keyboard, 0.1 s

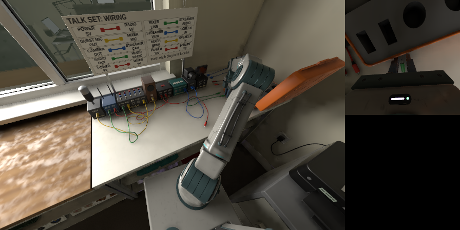R 397 532 662, 14 99 2, 13 0 -99, 20. Base. Camera 548, 0 75 66, 100 0 0

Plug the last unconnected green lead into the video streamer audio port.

> a1 s1 l1
